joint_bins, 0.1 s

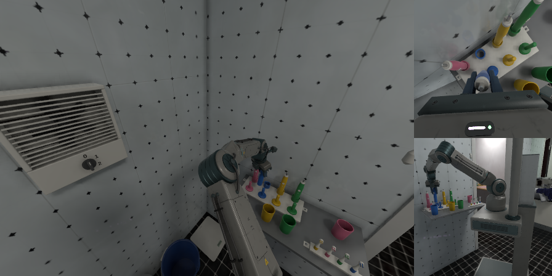R joints -40 54 -67 89 40 53 30, 663 -66 165, 18 -32 -93, -87 -50 0, 27. Torso joints 516. Base. Camera 14 164 734, 86 13 -48, 15 -99 0

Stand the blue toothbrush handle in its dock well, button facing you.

141 118 144 129 128 118 90 42 128 128 128 128
